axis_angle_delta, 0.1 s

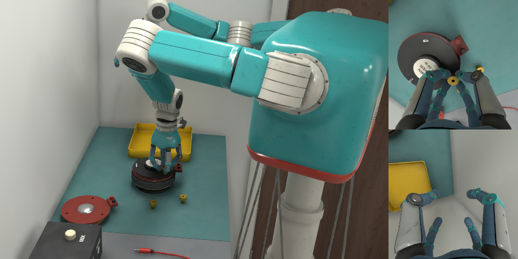R 646 -120 299, 41 11 -91, 83 -45 32, 70, tips 0 -42 124, 41 0 123, 0 42 123, -42 0 123. L 397 64 89, -1 0 -100, -76 -65 1, 17, tips 0 14 123, 15 0 123, 0 -16 123, -16 0 123. Base. Camera -169 1128 801, 37 -82 -44, -90 -44 7

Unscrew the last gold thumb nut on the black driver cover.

right position: 0.0 0.0 0.0; gripper: 7.0; index: 0.0 0.0 -0.1; middle: 0.0 0.0 -0.1; ring: 0.0 0.0 -0.1
left position: -0.1 0.1 0.0; rotation: 0.00 0.00 1.00 29.5; gripper: 0.1; thumb: 0.0 -1.0 -0.5; index: -1.5 0.0 -0.8; middle: 0.0 1.6 -0.8; ring: 1.4 0.0 -0.7
base: 0.0 0.0 0.0
